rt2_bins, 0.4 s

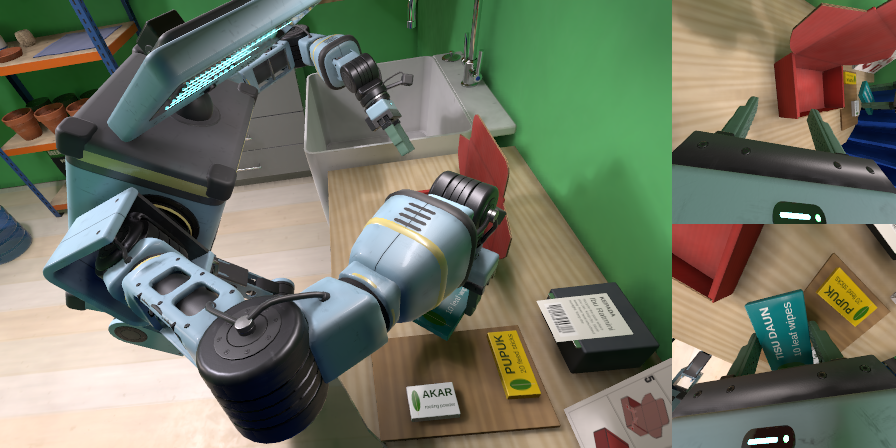R 541 -270 910, 0 0 -100, 75 -66 0, 64. L 535 133 938, 43 -57 -70, -29 -82 49, 70. Base. Camera 415 -632 1460, -7 72 -69, 99 -3 -14

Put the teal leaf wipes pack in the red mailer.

0 127 175 128 128 128 209 112 128 128 128 128 128 128 94 128 128 128
